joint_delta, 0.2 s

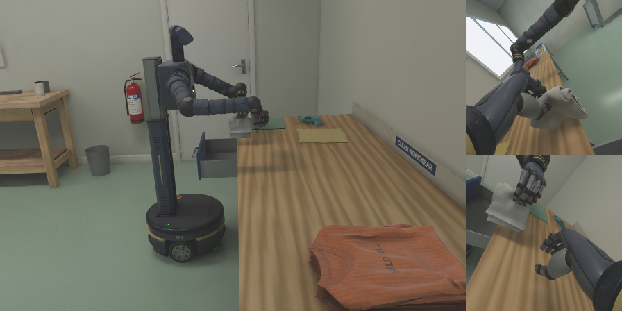R joints 50 70 -47 79 128 -76 -77, 509 -374 937, 7 27 -96, 24 93 28, 34, tips 15 22 124, 21 71 125, 4 71 126, -12 72 122, -27 74 109. L joints 59 11 -71 102 70 -45 -9, 406 -200 950, 1 -42 -91, -3 91 -42, 10, tips 17 -38 123, 21 -63 125, 4 -63 125, -12 -58 122, -27 -59 109. Torso joints 664. Base. Camera 479 -2319 1490, -5 94 -34, 100 4 -4

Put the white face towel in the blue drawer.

R500500500500500500500501t500500500i500499500m500500500r500500500l500500500 L474533498580448498553490t500487495i500511496m500505498r500501500l500500500 B500500500
